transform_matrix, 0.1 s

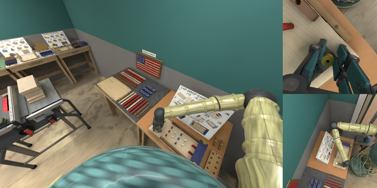R 495 -60 897, 0 -1 -100, 11 99 -1, 25. Base. Camera 130 13 1686, 69 11 -72, 16 -99 0
matrix: -0.994 0.108 -0.003 0.495 0.108 0.994 -0.006 -0.060 0.003 -0.006 -1.000 0.897; gripper: 0.025
base: 0.000 0.000 0.000

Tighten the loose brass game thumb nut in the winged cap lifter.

matrix: -0.829 0.559 0.000 0.498 0.559 0.829 0.001 -0.054 0.001 0.001 -1.000 0.897; gripper: 0.000
